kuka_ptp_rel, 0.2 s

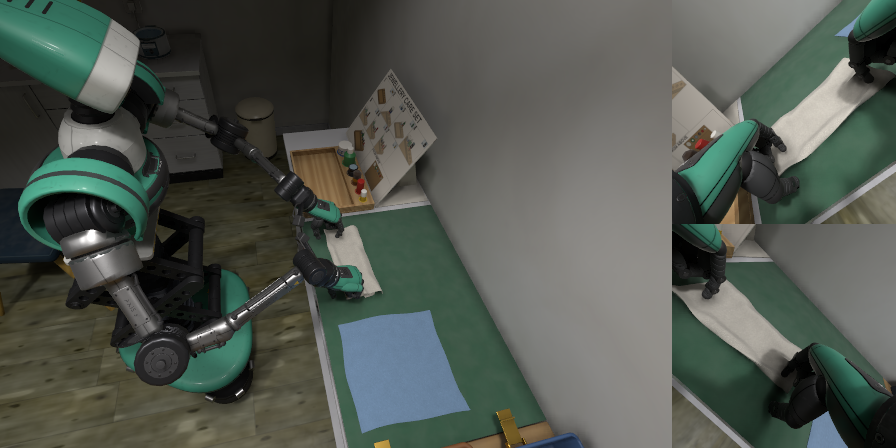R joints 24 43 -18 104 38 -68 13, 538 -271 16, -1 -1 -100, 98 19 -1, 25, tips 15 18 125, 15 73 125, 6 44 71, -10 41 63, -21 40 57. L joints 58 10 -69 87 18 -80 62, 534 -77 21, 1 -1 -100, -100 10 -1, 26, tips 15 -19 125, 15 -76 126, 6 -44 71, -10 -39 63, -21 -39 57. Torso joints 241. Base. Camera 373 -729 863, 18 62 -76, 98 -22 5

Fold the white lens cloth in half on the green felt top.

R: PTP_REL {A1 1.56, A2 0.68, A3 0.73, A4 1.86, A5 1.18, A6 -3.01, A7 0.61}
R: GRIP(41.2)
R: SET_index({index_x 0.0, index_y 4.8, index_z -0.4})
R: SET_middle({middle_x 0.0, middle_y -0.2, middle_z 2.7})
R: SET_ring({ring_x 0.1, ring_y 0.0, ring_z 1.3})
R: SET_little({little_x -0.4, little_y -0.8, little_z 1.0})
L: PTP_REL {A1 0.70, A2 0.24, A3 0.85, A4 1.56, A5 0.72, A6 -1.80, A7 -0.43}
L: GRIP(36.9)
L: SET_middle({middle_x 0.0, middle_y 0.2, middle_z 2.8})
L: SET_ring({ring_x 0.0, ring_y -0.6, ring_z 0.9})
L: SET_little({little_x -0.4, little_y -0.2, little_z 1.1})
